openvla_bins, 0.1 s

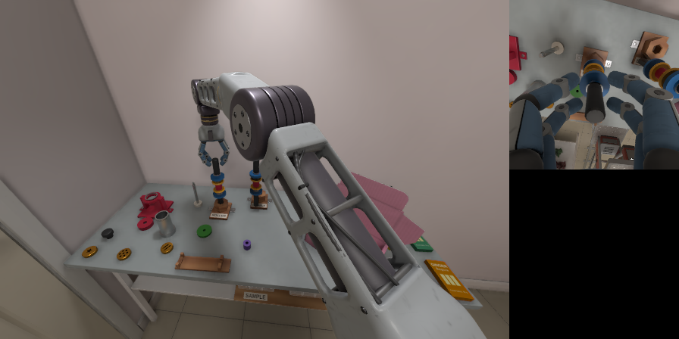R -155 -37 689, 1 85 52, 99 -8 11, 33, tips 18 -25 146, 18 24 147, -18 24 147, -18 -24 147. Base. Camera 1360, 0 -85 -52

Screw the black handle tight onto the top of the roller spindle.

125 129 127 128 91 106 63 128 128 128 128 128 128 128 128 128 128 128 128 128 128 128
